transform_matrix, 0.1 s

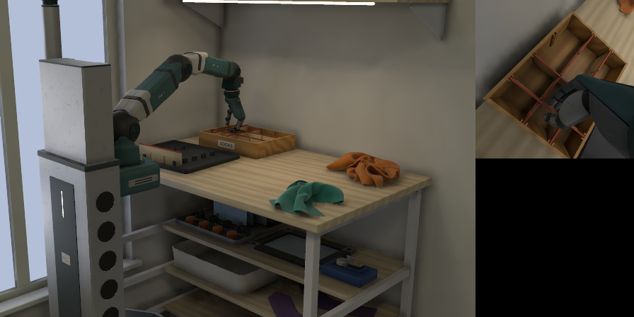R 735 191 79, 9 62 -78, 4 -78 -62, 18, tips 15 32 124, 21 65 126, 4 65 125. Base. Camera -1055 -1580 587, 70 67 -25, 70 -72 1
matrix: 0.995 0.036 0.088 0.735 -0.027 -0.785 0.619 0.191 0.091 -0.619 -0.780 0.079; gripper: 0.018; thumb: 0.015 0.032 0.124; index: 0.021 0.065 0.126; middle: 0.004 0.065 0.125
base: 0.000 0.000 0.000

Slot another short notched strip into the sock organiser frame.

matrix: 0.995 0.036 0.088 0.735 -0.026 -0.786 0.617 0.191 0.092 -0.617 -0.782 0.097; gripper: 0.020; thumb: 0.015 0.030 0.124; middle: 0.004 0.065 0.126
